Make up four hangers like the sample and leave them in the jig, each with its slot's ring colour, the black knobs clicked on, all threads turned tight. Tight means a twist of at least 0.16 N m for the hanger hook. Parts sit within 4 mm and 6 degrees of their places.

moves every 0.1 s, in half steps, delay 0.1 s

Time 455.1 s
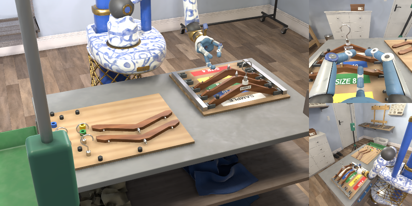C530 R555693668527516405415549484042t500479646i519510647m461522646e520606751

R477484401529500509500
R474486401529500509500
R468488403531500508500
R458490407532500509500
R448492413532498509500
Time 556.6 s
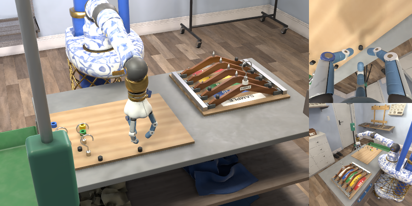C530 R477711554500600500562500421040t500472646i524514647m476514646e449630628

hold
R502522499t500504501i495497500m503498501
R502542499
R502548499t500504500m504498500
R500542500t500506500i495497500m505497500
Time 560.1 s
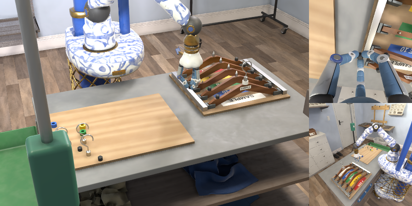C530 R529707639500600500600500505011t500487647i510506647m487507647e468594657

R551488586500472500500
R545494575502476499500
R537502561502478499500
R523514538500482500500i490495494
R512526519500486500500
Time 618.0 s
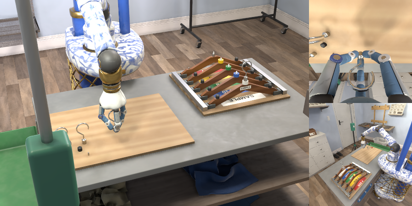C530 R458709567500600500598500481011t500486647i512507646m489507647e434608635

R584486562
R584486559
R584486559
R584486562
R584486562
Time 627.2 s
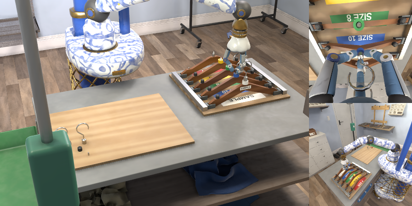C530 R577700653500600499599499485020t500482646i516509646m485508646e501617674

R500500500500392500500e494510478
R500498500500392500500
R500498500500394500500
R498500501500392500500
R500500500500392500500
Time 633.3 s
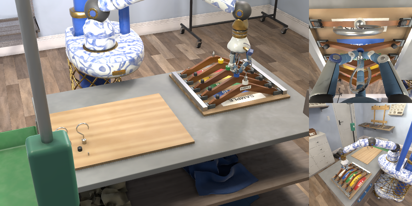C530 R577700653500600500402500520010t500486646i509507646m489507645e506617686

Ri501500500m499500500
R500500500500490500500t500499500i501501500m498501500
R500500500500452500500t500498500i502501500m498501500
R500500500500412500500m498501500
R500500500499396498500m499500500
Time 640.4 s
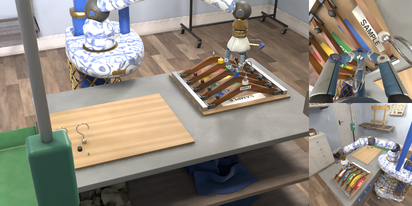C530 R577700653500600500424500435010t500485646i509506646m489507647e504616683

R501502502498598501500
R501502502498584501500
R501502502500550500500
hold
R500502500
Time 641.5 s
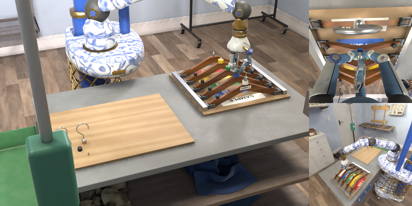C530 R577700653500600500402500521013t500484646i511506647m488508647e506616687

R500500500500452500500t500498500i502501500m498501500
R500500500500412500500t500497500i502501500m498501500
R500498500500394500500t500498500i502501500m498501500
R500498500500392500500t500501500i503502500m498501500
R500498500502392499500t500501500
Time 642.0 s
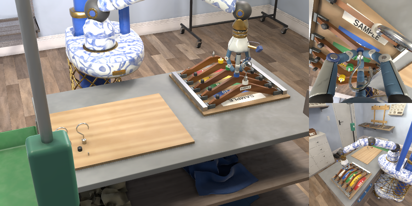C530 R577700653500600499410500456019t500481646i514508647m485509647e505616685

R499500498502392499500
R499500498499392498500
R500498500499392498500t500499500m500499499
R500498500500392500500
R499498498500392500500e492504475
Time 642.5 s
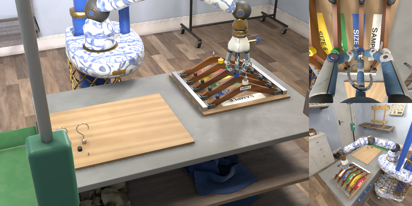C530 R577700653500600499493499400021t500482646i516509647m484509647e503616680

R500498500502392499500
R500498500500392500500
R500500500500392500500
R500500500500392500500
R499500498500392500500
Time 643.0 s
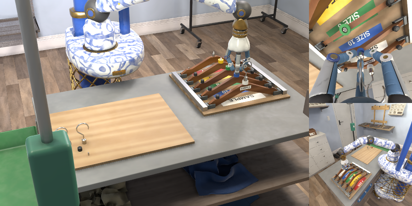C530 R578700653501600500583499444021t500481646i516509647m484509646e501617675

R498498501500392500500
R500498500500392500500
R499500498500392500500
R499500498500394500500
R500500500500392500500
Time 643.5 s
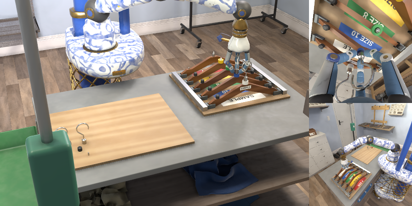C530 R577700653500600499590500544021t500481646i516509647m484509646e500618671

R500498500500392500500
R499498498500392500500
R498500501500392500500
R500500500500392500500
R500500500500392500500
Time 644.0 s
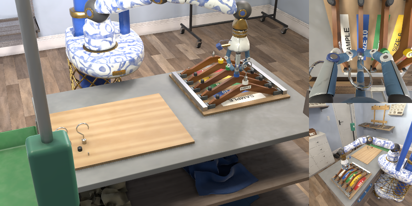C530 R577700653500600499508501600021t500481646i516509647m484509646e499620668

R500498500500392500500
R500498500502392499500
R499500498502394499500
R497500500500400500500
R498500501499412498500
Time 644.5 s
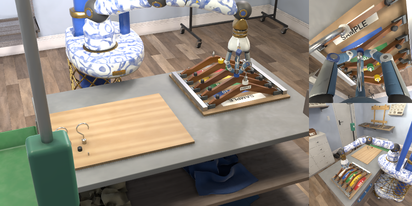C530 R577699653500600500419500558021t500481646i516509647m484509646e498623665

R500500500499446498500e497508487
R500498500500482500500
hold
hold
R500500500500500500500t500505500i496497500m504498500
R500500500500498500500
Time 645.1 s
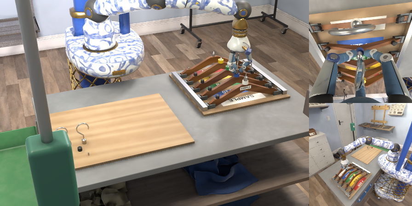C530 R577699653500600499404500528021t500481646i516509647m484509646e498624663

Rt500505500i496497500
Rt500499500i495497500m499500500
R499500498500504500500t500499500i495498500m499500500
R499500498500516500500t500502499i499500499m501499499
R500500500500554500500t500506498i495498497m506496498
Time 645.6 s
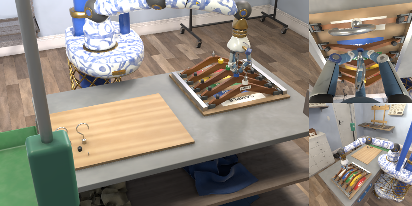C530 R577699653500600499404500528014t500484647i511506647m486508647e498624663

R501500502500590500500t500508497i493496495m510495496
R501500502500604500500t500508497i491495495m510494495
R500498500500608500500t500508496i489496494m509492494
R500498500500608500500t500509496i488497494m508489494
R500500500500608500500
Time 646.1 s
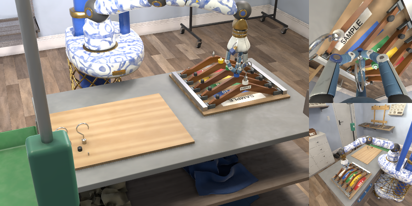C530 R577700653500600500453500588010t500486646i510503646m489510646e498622665

R500500500500608500500i489499495m507488495
R500500500500608500500
R500500500501608502500
R500498500501608502500i489500495m507487494
R500498500498608501500
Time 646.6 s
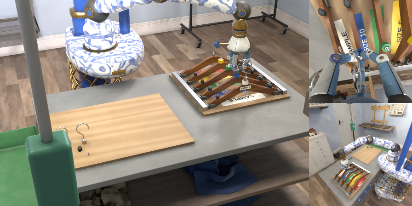C530 R577700653501600500553500585010t500486647i509503645m488510646e499619669

R498500501498608501500
R500500500500610500500i491500496
R499500498500610500500
R499500498501608502500
R497500500501608502500
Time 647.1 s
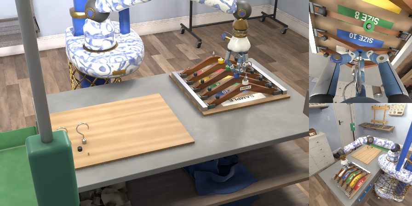C530 R578700653501600499600499497010t500487646i508505645m487509647e501617673

R497502500500608500500m509486493e501494507
R496502498500608500500
R496502498501608502500
R496502498500608503500
R496502498498608501500
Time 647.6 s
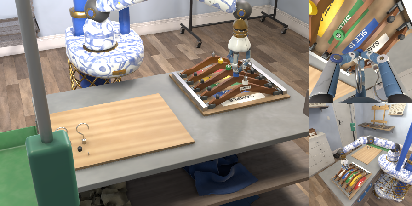C530 R578700654501600500548500412010t500487646i509505645m487509646e502617677

R496502498500608500500
R496502498501608502500i491500496
R497502500501608502500
R497502500500608500500t500510495i493499497
R498502501498608501500
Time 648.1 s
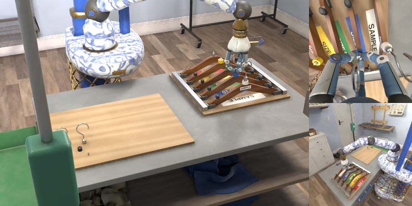C530 R578700653500600500448500414010t500485647i506507645m487508646e504616681

R500500500498610501500i496497498
R501500502500606500500
R500500500500598500500
R501500502500582500500
R501502502500548500500i496496498
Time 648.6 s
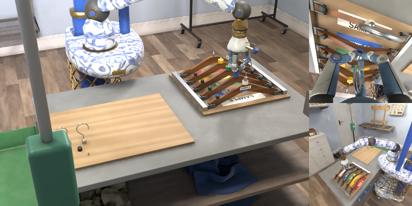C530 R577700653500600500400500499010t500486647i507507645m487508646e505616686

R501502502500516500500
hold
hold
R501500502500500500500t500505498i498498499m504494497
Rt500501500i499500500m501500500
Rt500499500i501500500m499500500
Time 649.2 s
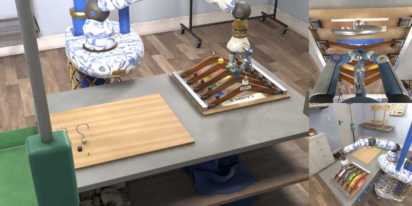C530 R577700653500600500402500521010t500486647i508507646m488509646e505616687

R501502502500490500500t500498500i501501500m498500500
R501502502500452500500t500497500i502501500m497500500
R500500500500412500500t500497500i502501500m497500500
R500498500500394500500i502501499
R500498500500392500500m500500499
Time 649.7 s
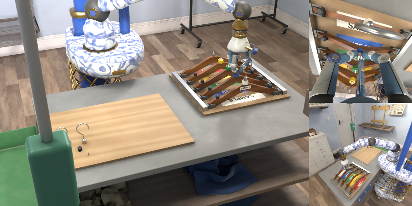C530 R577700653500600500401500486017t500482647i510509646m485510647e505616685

R500498500502392499500m501500500
R499498498502392499500
R499500498499392498500i502500500
R500500500499392498500i503500501m500499500
R500498500500392500500i503500501
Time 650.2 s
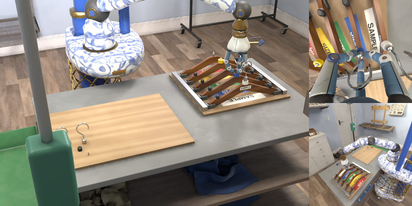C530 R577700653500600499463500407019t500481647i512510646m485510647e503616681

R499498498500392500500m499499500
R500500500500392500500i502500500
R500500500500392500500i501500500e493508477
R500500500500392500500
R499498498500392500500i501500500
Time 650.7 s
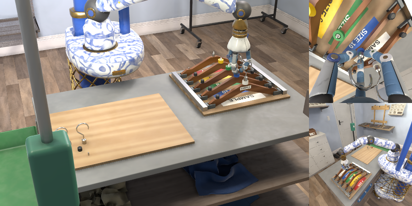C530 R578700653500600499562499421020t500481647i515510646m484509647e502617676

R498498501501392502500
R500498500501392502500
R499500498502392499500
R498500501502392499500
R500498500500394500500
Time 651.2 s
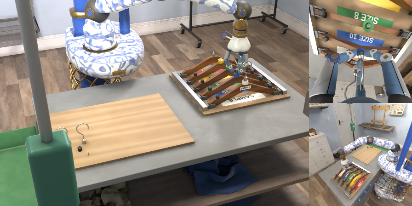C530 R577700653500600500599500514021t500481647i516510646m484509647e500618672

R500500500500392500500
R500500500500392500500
R499498498499392498500
R500498500499392498500
R500498500500392500500
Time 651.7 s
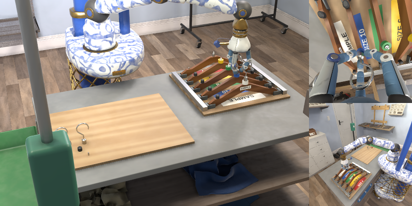C530 R577700653500600499538500592021t500481647i516510646m484509647e499620668

R500500500500392500500
R498500501500392500500
R499498498500392500500
R499500498502398499500
R500500500502422499500
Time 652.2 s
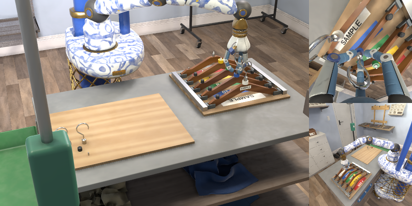C530 R577699653500600499439501579021t500481647i516510646m484509647e498622666

R500498500500448500500
R500498500500474500500
hold
hold
R500500500500500500500t500504500i498499500m503499500
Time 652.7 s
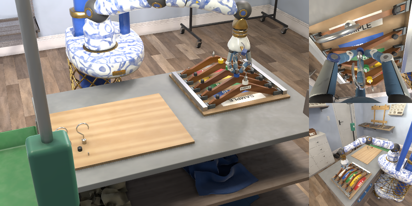C530 R577699653500600500411500546021t500481647i516510646m484509647e498623664

R500500500500498500500t500506500i496498500m504497500
Rt500506500m504497500
Rt500501499i496497500m501500499
R498500501500504500500t500500499i496497500m500500499
R500500500500516500500i496497500
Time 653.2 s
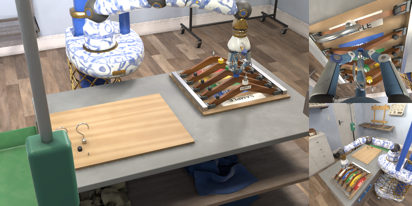C530 R577699653500600500411500546014t500485647i512507647m486509647e498623664

R499500498500550500500t500502499i499500499m502498499e499498498
R500500500498584501500t500506498i496498497m506496497
R500500500498600501500t500509496i492496495m510493495
R500498500500602500500t500510496i490495494m511492494
R498498501500602500500m509491494
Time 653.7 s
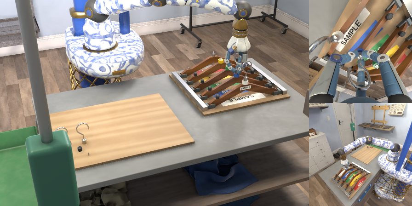C530 R577700653500600500458500591011t500486646i511505646m488510646e499622666

R500500500500602500500i489497495m508490495
R500500500500602500500t500508496
R500498500500602500500i489498495m507489495
R500500500500602500500
R500500500501602502500
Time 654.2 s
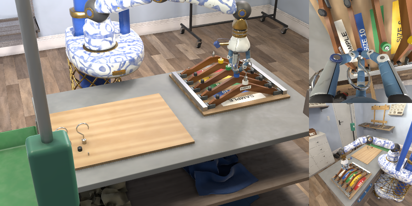C530 R577700653501600500544500590011t500487646i511505646m488509646e499619669

R500500500501602502500e504500507
R500500500498602501500
R498500501498602501500
R498500501500602500500
R499500498500602500500
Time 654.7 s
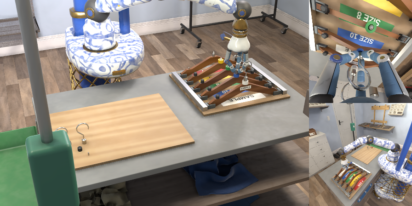C530 R577700654500600499600500503011t500487646i510505646m488509646e501618672

R499500498500602500500i488498495m507488494
R499500498500604500500
R497500500501604502500
R497502500501602502500
R497502500500602500500
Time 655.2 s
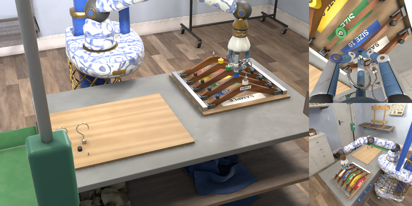C530 R578700653500600500557500418011t500487646i511505646m488509646e502617676

R499500498500602500500
R499502498500600500500
R497502500498586501500i488499494
R497500500500568503500
R497502500500540500500
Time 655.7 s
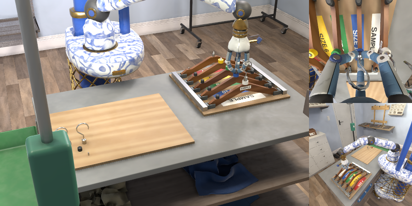C530 R578700653500600499472499404011t500486647i510505646m487508646e503616680

hold
Ri491499496
hold
hold
R499500498501500502500t500505498i495499498m505495498
Rt500501500i499500500m501500500
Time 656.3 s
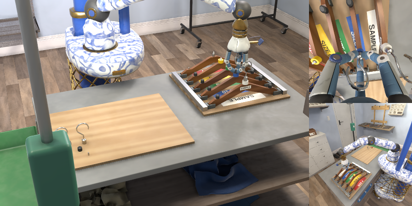C530 R578700653501600499461500408011t500486647i509506645m487507646e503616681

Rt500499500i501500500m499500500
R498500501500498500500t500499500i501501500m498500500
R497498503t500498499i502501499m498501499
R496494501500494500500t500498499i502502499m497501499
R497492500500466500500t500492499i509505500m494504500
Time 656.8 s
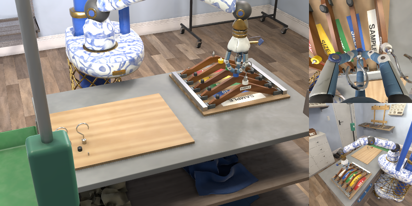C530 R577700653500600500461500408015t500483647i511507646m485507646e503616681

R500492500500444500500t500493500i509505501m495504501
R497488497499460498500t500496500
R490480495500486500500i503501501
R488474495
R488470495
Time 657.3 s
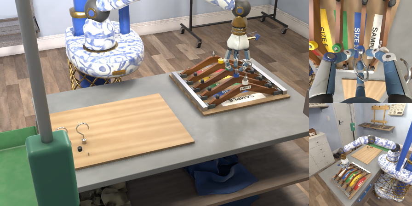C530 R576696653500600500490500401031t500476646i520512646m480511647e502613680

R490466498500506500500
R496464501500514500500
R500468503500524500500
R500476503500532500500
R498486504500536500500
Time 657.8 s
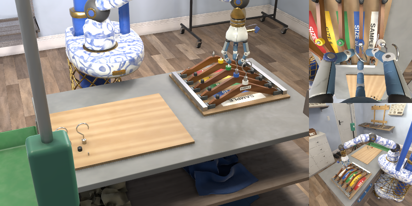C530 R574688653500600500479500402031t500476646i520512647m479512647e499608681

R498496504500538500500
R500500503500536500500
R500500503500536500500
R500500503500536500500
R500500506501536502500e500502500
